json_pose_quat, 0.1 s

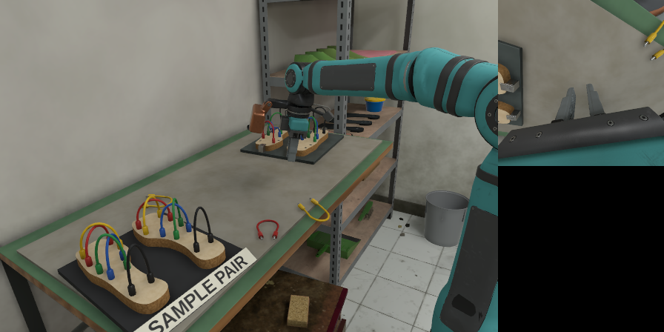R 551 -196 87, 14 10 -99, -59 80 0, 22. Camera 47 670 490, 56 -73 -39, -81 -58 -6
{"arm": {"position": [0.551, -0.196, 0.087], "rotation": [0.082, -0.312, 0.946, 0.027], "gripper": 0.022}}

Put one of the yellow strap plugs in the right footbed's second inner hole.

{"arm": {"position": [0.548, -0.192, 0.087], "rotation": [0.075, -0.333, 0.940, 0.027]}}
